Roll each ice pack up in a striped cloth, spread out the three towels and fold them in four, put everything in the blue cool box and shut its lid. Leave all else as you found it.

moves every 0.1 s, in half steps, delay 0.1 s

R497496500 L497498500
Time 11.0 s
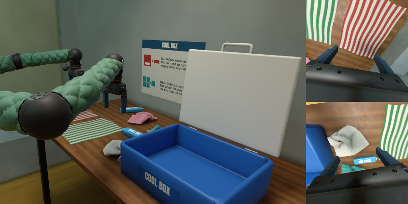C516 R459587504500600500423500564110e435551381 L379589618500600500423500564110e260551657

R501496504500504500500
R506496513500512500495
R512498524500522500500
R518500532500530500492
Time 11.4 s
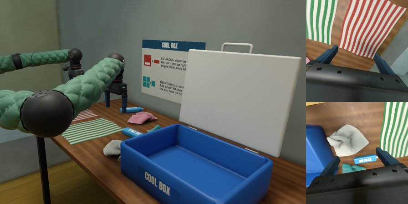C516 R461587506500600500427500569110e436550382 L379590618500600500423500564110e260551657

R519502537500536500500
R520504535502536499497
R519506534500538497500
R519508534500538500497e517474544
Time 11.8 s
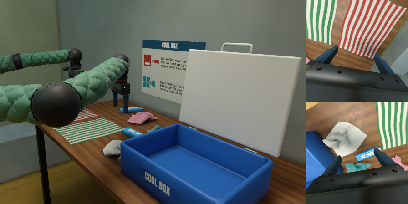C516 R465588513500600500447500585099e439546389 L379590618500600500423500564110e260551657

R518510532500536500500e517474547
R516510531502536499497e514480541
R515514529502536499500
R516516528502536499497
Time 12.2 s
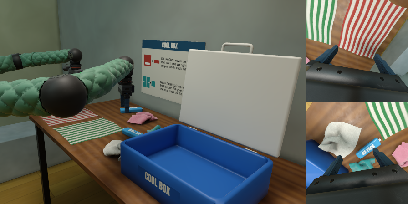C516 R470591520500600500472500596093e441542396 L379590618500600500423500564110e260551657

R515516527500536500500
R514518525500538500497
R512520524500536500500
R511522522502536499497e511490538
